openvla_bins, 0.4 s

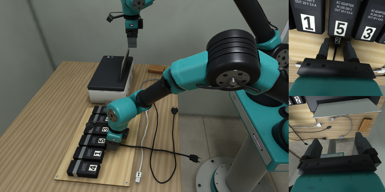R -53 -263 903, 2 76 65, 1 -65 76, 94. L -128 190 794, -25 72 65, 11 -64 76, 42. Camera 695, -2 -76 -65

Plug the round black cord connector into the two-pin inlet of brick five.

128 128 128 128 128 128 255 138 111 112 128 128 128 255
